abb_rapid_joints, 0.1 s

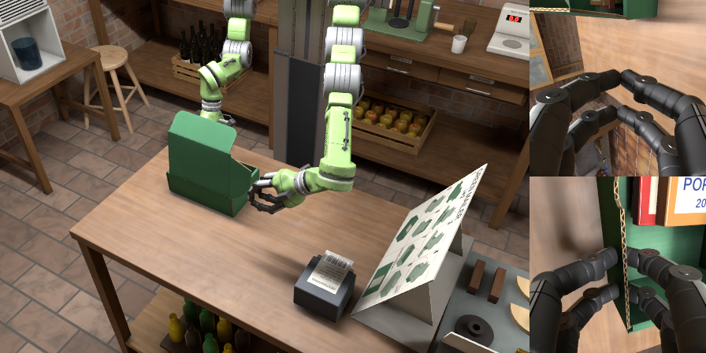R joints -20 -21 35 98 37 -115 58, 449 -70 64, 30 8 -95, 95 -1 30, 0, tips 18 -5 145, 18 7 146, -18 8 146, -18 -5 145. L joints 24 45 28 15 96 -128 -64, 645 240 190, 8 -79 -61, 4 62 -79, 0, tips 19 8 146, 18 -5 146, -18 -7 145, -18 6 146. Torso joints 768. Base. Camera 1394 730 1071, -63 -39 -67, -53 85 -1
T_ROB_R: MoveAbsJ [-19.9,-21.5,35.3,98.2,36.9,-115.1,57.5], vmax, fine, tool0;
T_ROB_R: g_MoveTo 0.0;
T_ROB_R: Set_thumb [18.3,-5.5,144.8];
T_ROB_R: Set_index [18.4,6.8,145.9];
T_ROB_R: Set_middle [-18.4,7.6,145.9];
T_ROB_R: Set_ring [-18.4,-5.0,145.2];
T_ROB_L: MoveAbsJ [23.8,44.7,27.7,14.6,95.9,-127.8,-64.0], vmax, fine, tool0;
T_ROB_L: g_MoveTo 0.0;
T_ROB_L: Set_thumb [18.7,8.2,146.1];
T_ROB_L: Set_index [18.4,-4.7,145.9];
T_ROB_L: Set_middle [-18.4,-6.6,145.5];
T_ROB_L: Set_ring [-18.4,6.3,146.0];
Set_torso [767.9];
Set_base [0.0,0.0,0.0];

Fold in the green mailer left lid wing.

T_ROB_R: MoveAbsJ [-20.0,-21.6,35.3,98.5,36.7,-114.9,57.6], vmax, fine, tool0;
T_ROB_R: g_MoveTo 0.5;
T_ROB_R: Set_thumb [18.4,19.9,127.9];
T_ROB_R: Set_index [18.4,-32.5,116.8];
T_ROB_R: Set_middle [-18.4,-31.1,116.7];
T_ROB_R: Set_ring [-18.4,31.2,118.4];
T_ROB_L: MoveAbsJ [22.2,36.9,32.9,17.9,94.8,-125.1,-63.2], vmax, fine, tool0;
T_ROB_L: g_MoveTo 0.1;
T_ROB_L: Set_thumb [18.7,5.7,145.2];
T_ROB_L: Set_index [18.4,-1.2,144.5];
T_ROB_L: Set_middle [-18.4,-3.3,144.1];
T_ROB_L: Set_ring [-18.4,2.9,144.3];
Set_base [0.1,0.0,0.0];
